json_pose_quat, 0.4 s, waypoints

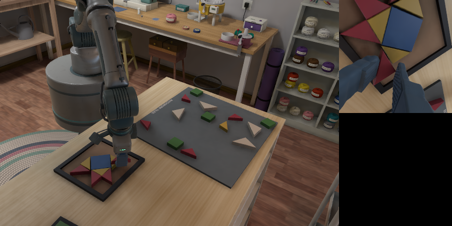R 471 -389 56, -21 25 -94, -61 72 33, 27. Base. Camera 874 -935 676, -34 75 -57, 89 45 6
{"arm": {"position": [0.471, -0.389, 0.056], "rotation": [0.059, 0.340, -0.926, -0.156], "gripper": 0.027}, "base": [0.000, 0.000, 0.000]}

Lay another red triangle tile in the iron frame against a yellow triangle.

{"arm": {"position": [0.471, -0.390, 0.042], "rotation": [0.065, 0.339, -0.924, -0.163], "gripper": 0.023}}
